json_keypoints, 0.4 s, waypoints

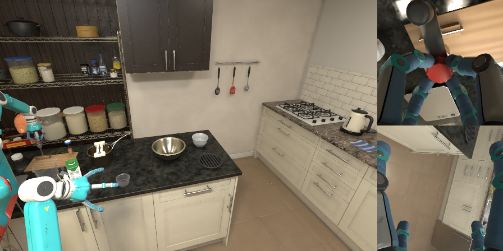R 461 -119 343, 69 38 -61, 70 -55 45, 126, tips 0 -73 123, 72 0 123, 0 72 123, -72 0 123. L 77 786 166, -3 -8 -100, 94 34 -5, 23, tips 0 17 122, 18 0 122, 0 -19 122, -18 0 122. Base. Camera 509 -753 886, 40 80 -44, 90 -44 1
{"right": {"points": [378.1, -164.7, 416.4, 410.0, -78.9, 309.8, 512.5, -159.4, 375.9], "thumb": [0.0, -72.6, 123.2], "index": [72.4, 0.0, 123.3], "middle": [0.0, 72.4, 123.3], "ring": [-72.4, 0.0, 123.3]}, "left": {"points": [80.5, 795.0, 285.5, 97.5, 793.0, 164.8, 57.4, 778.4, 166.9], "thumb": [0.0, 17.3, 122.4], "index": [18.3, 0.0, 122.2], "middle": [0.0, -18.8, 122.1], "ring": [-17.8, 0.0, 122.2]}, "base": [0.0, 0.0, 0.000]}

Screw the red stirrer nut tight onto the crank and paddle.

{"right": {"points": [378.1, -164.7, 416.3, 410.0, -79.0, 309.7, 512.5, -159.5, 375.7]}, "left": {"points": [80.4, 794.5, 287.2, 88.3, 777.1, 167.9, 65.4, 793.3, 167.3], "thumb": [0.0, 3.0, 114.9], "index": [-1.9, 0.0, 111.0], "middle": [0.0, 0.7, 111.6], "ring": [2.5, 0.0, 110.9]}, "base": [-0.6, 0.0, 0.000]}
